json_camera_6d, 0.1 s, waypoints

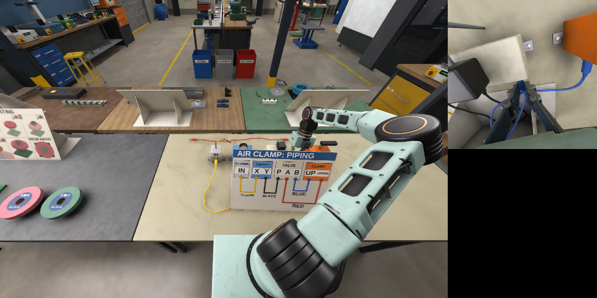R 369 80 812, -9 83 55, 100 6 7, 15. Base. Head 0 49. Camera 728, 0 -66 -75
{"arm": {"position": [0.369, 0.080, 0.812], "rotation": [-0.030, -0.551, 0.834, 0.995, 0.059, 0.075], "gripper": 0.015}, "base": [0.000, 0.000, 0.000], "head": [0.000, 0.851]}

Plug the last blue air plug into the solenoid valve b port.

{"arm": {"position": [0.369, 0.074, 0.817], "rotation": [-0.031, -0.553, 0.833, 0.996, 0.057, 0.075], "gripper": 0.000}, "base": [0.000, 0.000, -0.001], "head": [-0.016, 0.850]}
